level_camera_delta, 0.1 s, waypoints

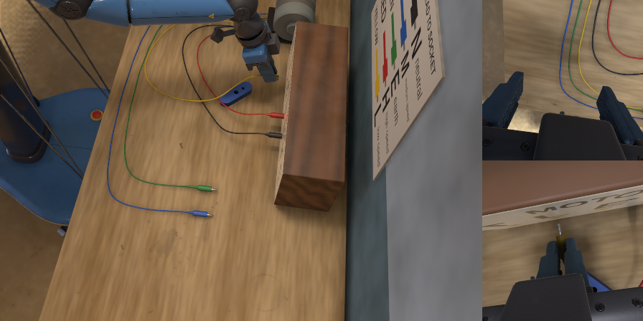R 117 905 728, 37 93 -4, -12 0 -99, 11. L -69 835 985, 0 100 0, -11 0 -99, 94. Camera 966, 5 88 48, 100 -5 0

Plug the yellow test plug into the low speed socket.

R508500499501500500489 L500500500
